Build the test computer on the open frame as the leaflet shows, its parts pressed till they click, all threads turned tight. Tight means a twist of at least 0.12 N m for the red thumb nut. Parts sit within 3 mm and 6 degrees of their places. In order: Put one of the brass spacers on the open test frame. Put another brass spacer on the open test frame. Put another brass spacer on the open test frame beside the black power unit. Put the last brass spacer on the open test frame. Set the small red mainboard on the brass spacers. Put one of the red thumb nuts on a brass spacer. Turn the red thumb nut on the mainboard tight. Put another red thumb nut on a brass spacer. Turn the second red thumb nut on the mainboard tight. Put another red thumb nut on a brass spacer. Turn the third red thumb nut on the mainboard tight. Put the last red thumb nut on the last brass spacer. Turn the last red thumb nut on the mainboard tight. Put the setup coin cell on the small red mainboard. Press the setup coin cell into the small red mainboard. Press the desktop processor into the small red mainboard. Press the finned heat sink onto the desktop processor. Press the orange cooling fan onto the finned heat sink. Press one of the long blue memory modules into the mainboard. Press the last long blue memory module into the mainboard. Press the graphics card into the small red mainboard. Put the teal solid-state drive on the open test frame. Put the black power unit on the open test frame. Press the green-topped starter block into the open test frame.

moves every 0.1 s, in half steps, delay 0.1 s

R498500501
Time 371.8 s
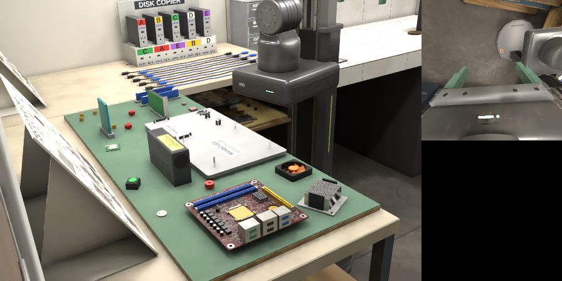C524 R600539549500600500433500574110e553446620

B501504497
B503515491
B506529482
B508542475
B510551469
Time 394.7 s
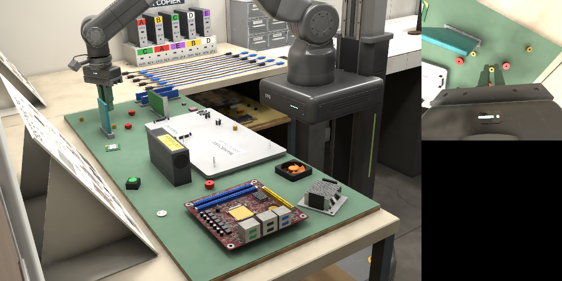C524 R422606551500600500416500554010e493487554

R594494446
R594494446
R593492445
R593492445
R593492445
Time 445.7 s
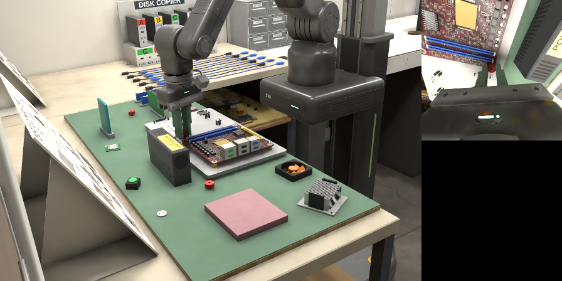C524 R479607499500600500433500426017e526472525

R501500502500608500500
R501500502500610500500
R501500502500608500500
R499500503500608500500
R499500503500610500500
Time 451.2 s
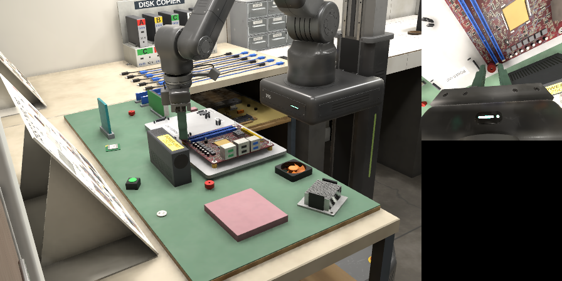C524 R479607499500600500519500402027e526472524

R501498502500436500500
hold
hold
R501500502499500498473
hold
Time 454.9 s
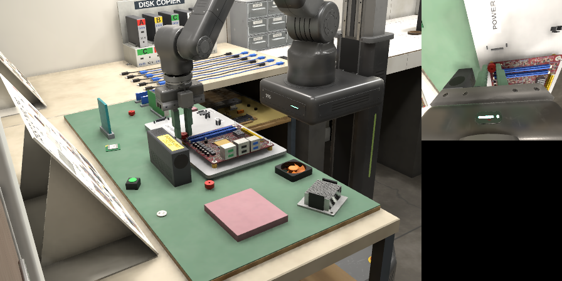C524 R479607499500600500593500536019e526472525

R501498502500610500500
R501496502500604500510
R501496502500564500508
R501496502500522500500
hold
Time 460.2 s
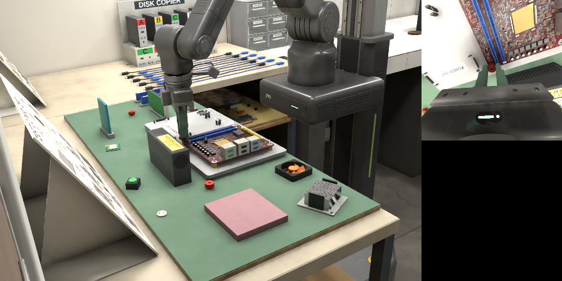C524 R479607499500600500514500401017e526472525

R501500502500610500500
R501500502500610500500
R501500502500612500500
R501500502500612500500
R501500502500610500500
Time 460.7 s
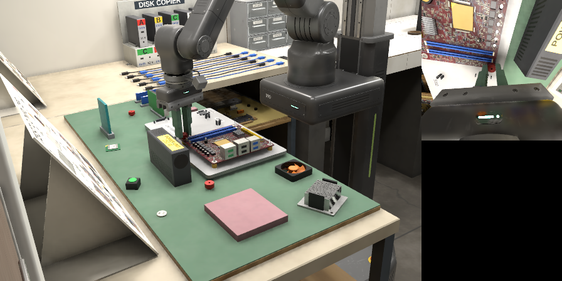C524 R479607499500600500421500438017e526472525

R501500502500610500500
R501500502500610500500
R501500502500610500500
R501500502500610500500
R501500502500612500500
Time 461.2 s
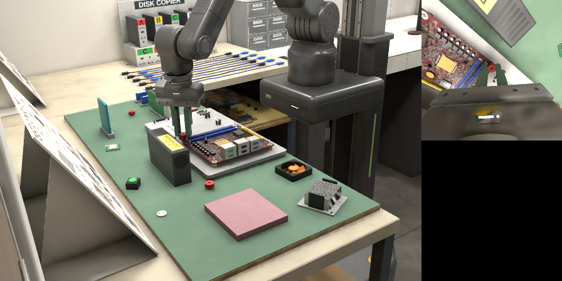C524 R479607499500600500407500536017e526472525

R501500502500612500500
R501500502500610500500
R501498502500610500500
R501498502500610500500
R501498502500610500500
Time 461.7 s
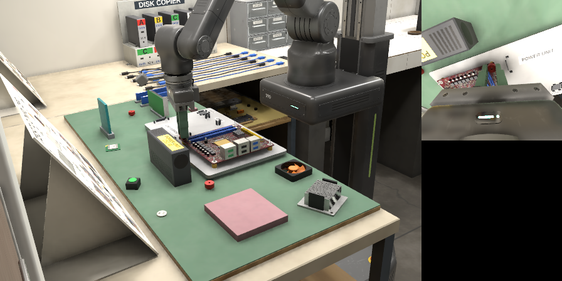C524 R479607499500600500484500599017e526472525

R501498502500612500500
R501498502500612500500
R501498502500610500500
R501498502500610500500
R501498502500610500500
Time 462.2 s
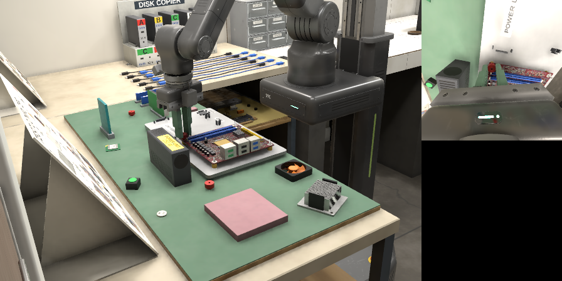C524 R479607499500600500577500563017e526472525

R501498502500610500500
R501498502500612500500
R501498502500612500500
R501498502500602500510
R501498502500564500500
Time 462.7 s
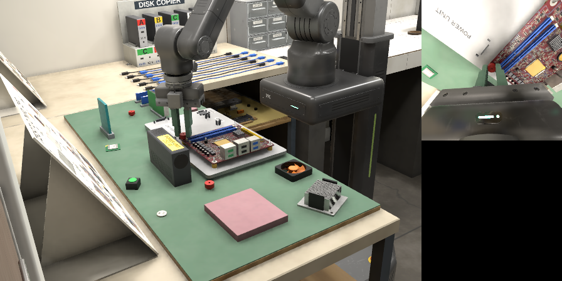C524 R479607499500600500594500466017e526472525

R501498502500524500500
hold
hold
hold
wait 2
R501500502500454500500
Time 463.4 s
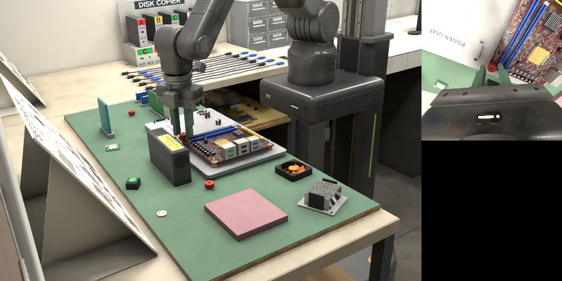C524 R479607499500600500586500448027e526472525

R501500502500408500500
R501498502498390501500
R501498502498390501500
R501498502500390500500
R501498502500388500500
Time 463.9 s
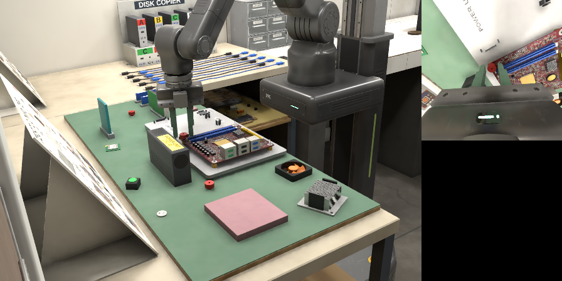C524 R479607499500600500598500521027e526472525

R501498502500388500500
R501500502500390500500
R501500502500390500500
R501498502500390500500
R501498502500390500500
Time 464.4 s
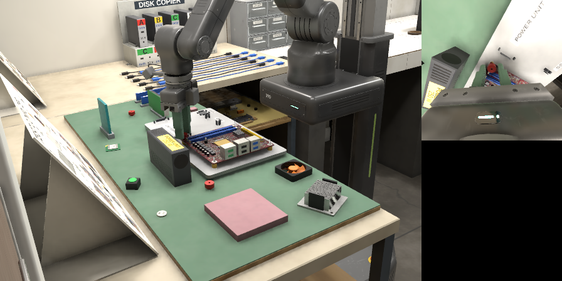C524 R479607499500600500531500595027e526472525

R501498502500390500500
R501498502500390500500
R501498502500388500500
R501500502500388500500
R501500502500390500500
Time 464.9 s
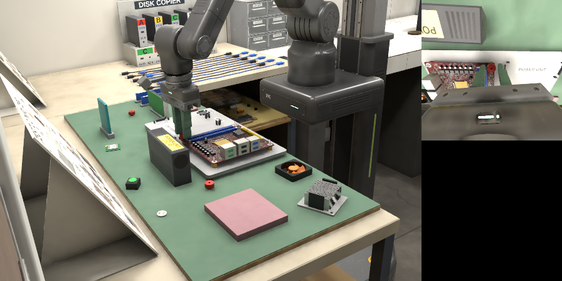C524 R479607499500600500434500575027e526472525

R500498500500390500500
R503498501500390500500
R503498501500390500500
R501498502500390500500
R501498502498388501500
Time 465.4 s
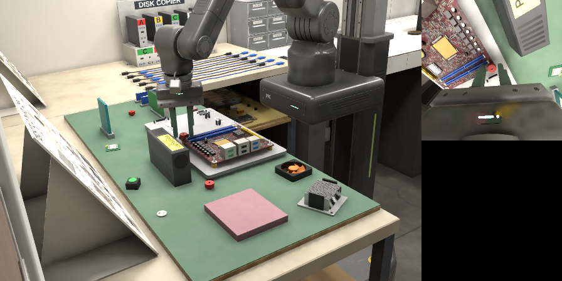C524 R479607499500600500402500481027e526472525

R501500502498388501500
R501500502500390500500
R501498502500390500500
R501498502500390500500
R501498502500390500500
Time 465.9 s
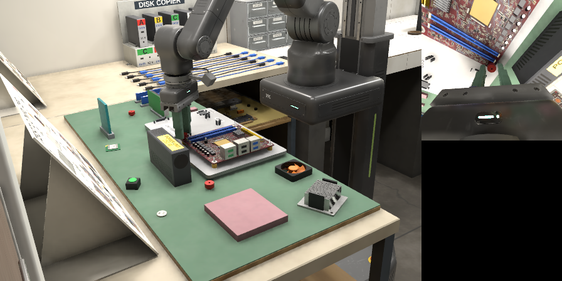C524 R479607499500600500467500405027e526472525

R501500502500390500500
R501500502500396500500
R501498502500436500500
R501498502498478501500
R501498502498496501500
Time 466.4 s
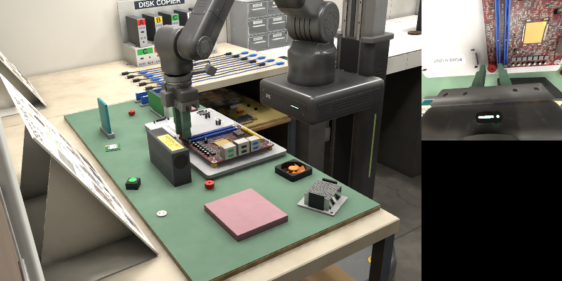C524 R479607499500600501553500415027e526472525

R501498502500500500473
hold
hold
hold
hold
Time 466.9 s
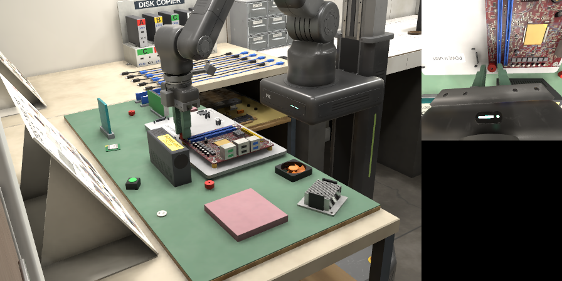C524 R479607499500600500555500416019e526472525

hold
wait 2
R501500502500546500500
R501500502500592500500
R501500502500610500500
R501500502500610500500
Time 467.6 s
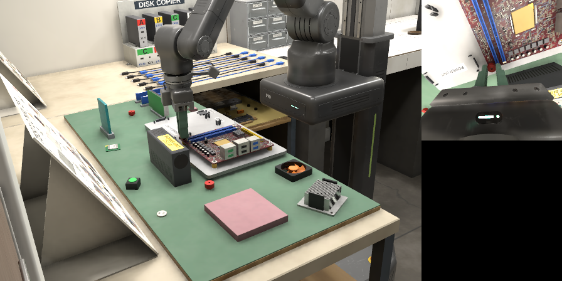C524 R479607499500600500514500401019e526472525

R501500502500610500500
R501500502500610500500
R501500502500610500500
R501498502500612500500
R501498502500612500500
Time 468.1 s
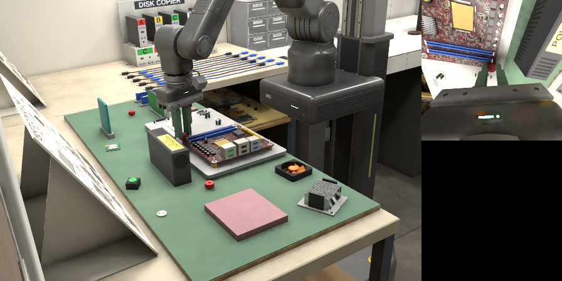C524 R479607499500600500422500438019e526472525

R501498502500610500500
R501498502500610500500
R501498502500610500500
R501498502500610500500
R501498502500612500500
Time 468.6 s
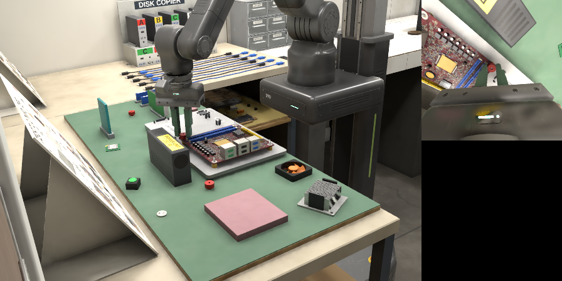C524 R479607499500600500407500536019e526472525

R501498502500612500500
R501498502500610500500
R501498502500610500500
R501498502500610500500
R501498502500610500500
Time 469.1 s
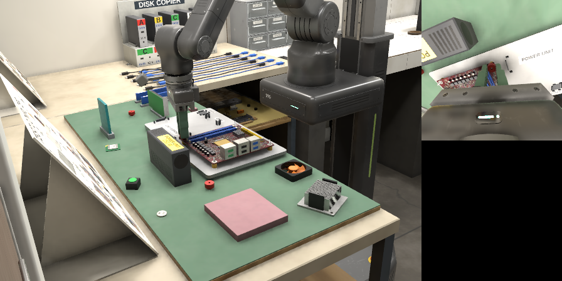C524 R479607499500600500484500599019e526472525

R501498502500612500500
R501498502500612500500
R501498502500610500500
R501498502500610500500
R501498502500610500500
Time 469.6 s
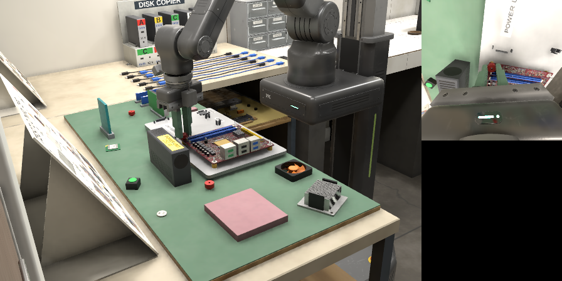C524 R479607499500600500577500563019e526472525

R501498502500610500500
R501498502500612500500
R501498502500612500500
R501498502500602500510
R501498502500564500508
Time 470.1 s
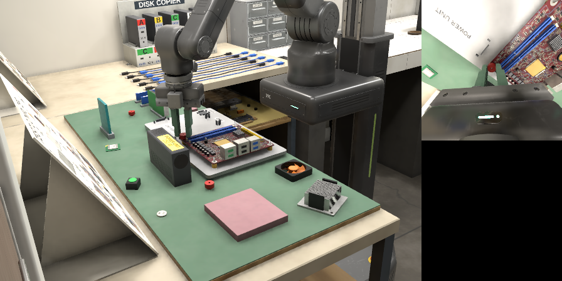C524 R479607499500600500594500466019e526472525

R501498502500524500500
hold
hold
hold
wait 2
R501498502500454500500
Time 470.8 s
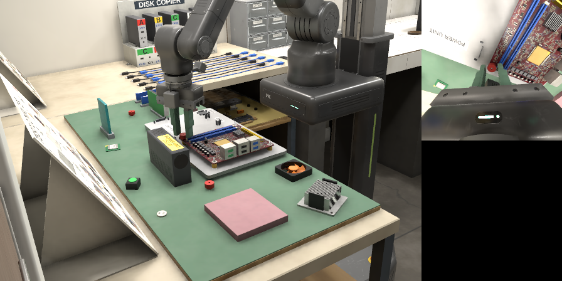C524 R479607499500600500586500448027e526472525

R501498502500406500500
R501498502500390500500
R501500502500390500500
R501500502500390500500
R501498502500390500500
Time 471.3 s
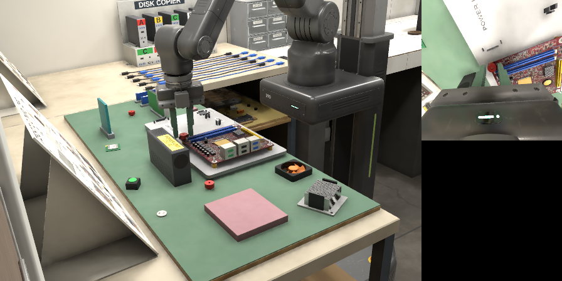C524 R479607499500600500595500531027e526472525

R501498502500390500500
R501498502500390500500
R501500502500388500500
R501498502500388500500
R501498502500390500500
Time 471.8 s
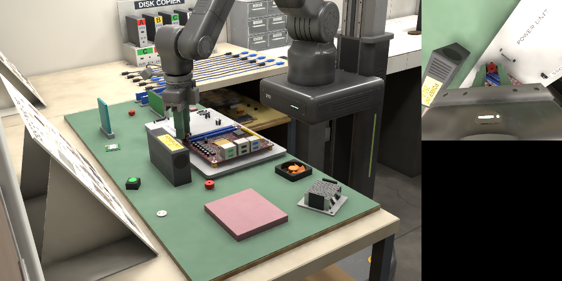C524 R479607499500600500521500598027e526472525

R501498502500390500500
R501500502500390500500
R501500502500390500500
R501498502500390500500
R501498502500390500500
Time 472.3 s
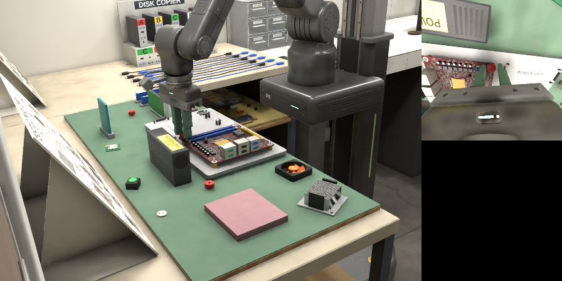C524 R479607499500600500426500568027e526472525

R501498502500388500500
R503498501500388500500
R503498501500390500500
R501498502500390500500
R500500500500390500500
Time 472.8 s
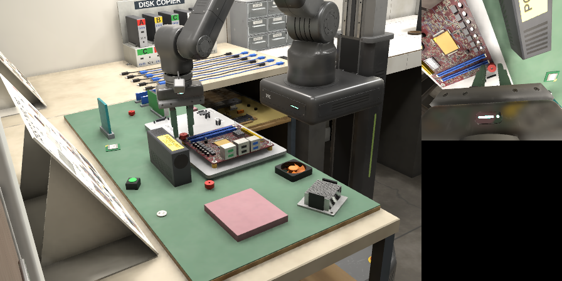C524 R479607499500600500404500471027e526472525

R501500502500390500500
R501498502500390500500
R501498502498388501500
R501498502498388501500
R501498502500390500500
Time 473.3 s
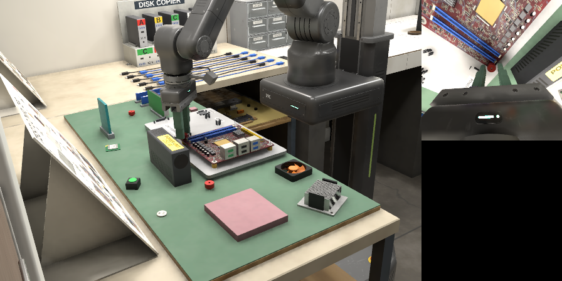C524 R479607499500600500478500403027e526472525

R501498502500390500500
R501500502500398500500
R501500502498436501500
R501500502498476501500
R501498502
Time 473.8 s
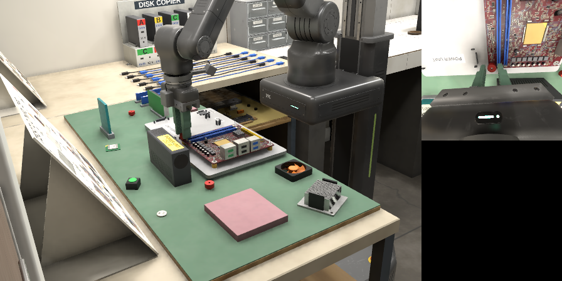C524 R479607499500600500555500416027e526472525

R501498502500500500473
hold
hold
R501498502
hold
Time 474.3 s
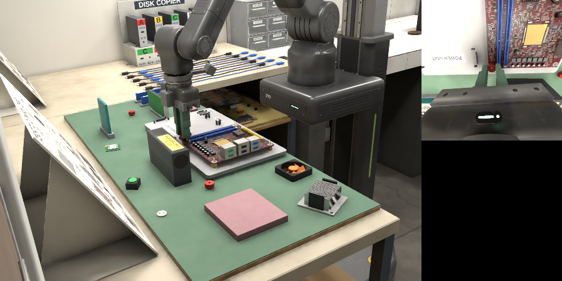C524 R479607499500600500555500417017e526472525

hold
R501498502500546500500
R501498502500590500500
R501498502500606500500
R501498502500606500500
R501498502500606500500
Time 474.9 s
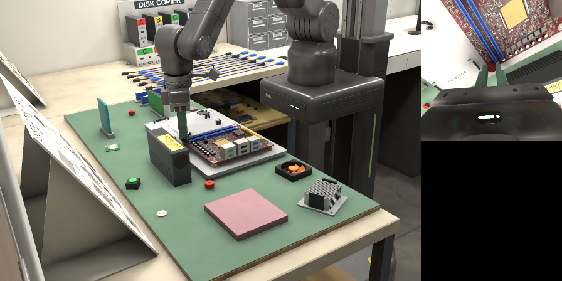C524 R479607499500600500495500400017e526472525

R501498502500608500500
R501498502500608500500
R501498502500606500500
R501498502500606500500
R501498502500608500500
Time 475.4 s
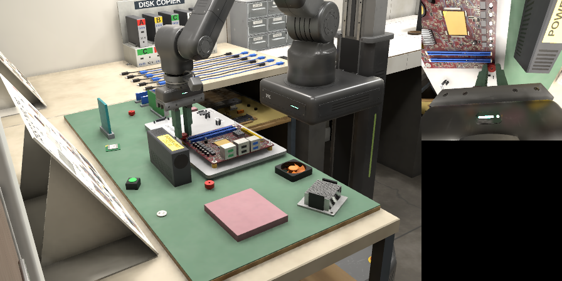C524 R479607499500600500413500450017e526472525

R501498502500608500500
R501498502500606500500
R501498502500606500500
R501498502500608500500
R501498502500608500500
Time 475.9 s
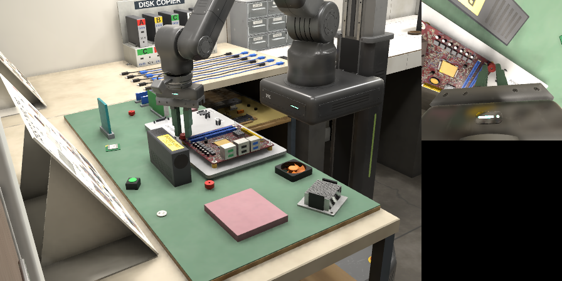C524 R479607499500600500412500547017e526472525

R501498502500608500500
R501498502500608500500
R501498502500608500500
R501498502500608500500
R501498502500608500500
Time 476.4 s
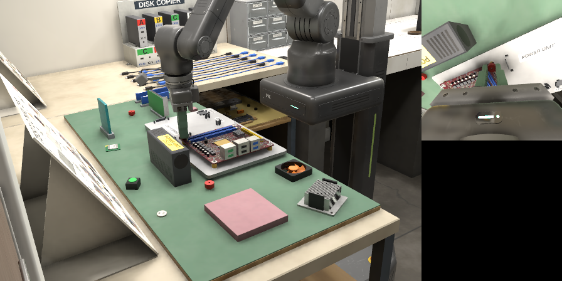C524 R479607499500600500492500600017e526472525

R501498502500610500500
R501498502498612501500
R501498502498612501500
R501498502500610500500
R501498502500608500500
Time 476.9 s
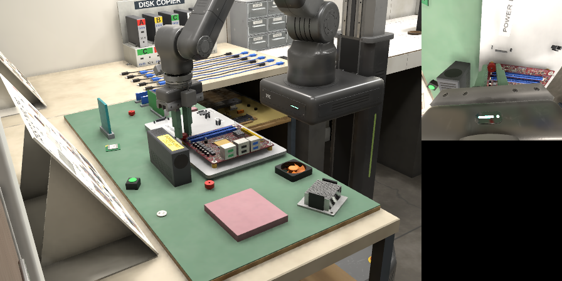C524 R479607499500600500580500560018e526472525

R501498502500608500500
R501498502500612500500
R501498502500606500500
R500498500500574500500
R500498500500542500500
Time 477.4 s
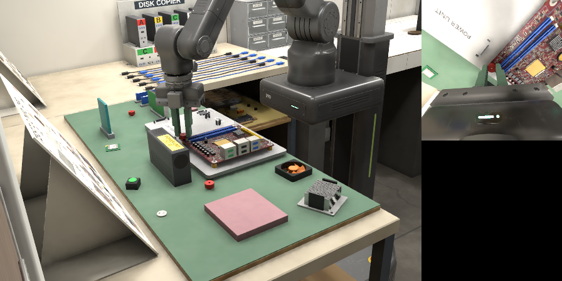C524 R479607499500600500595500468018e526472525

R501498502500520500500
hold
hold
R501498502500502500510
R501498502500502500509
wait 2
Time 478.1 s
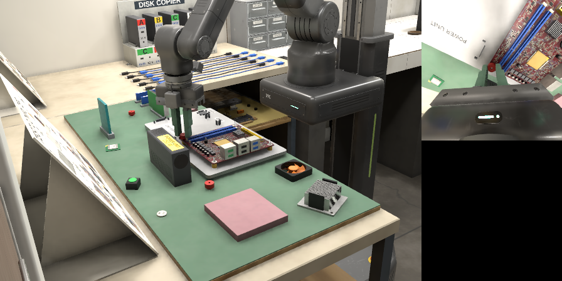C524 R479607499500600500591500458018e526472525

hold
hold
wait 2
R499490503
R497480506500498500500
R483476519500488500500
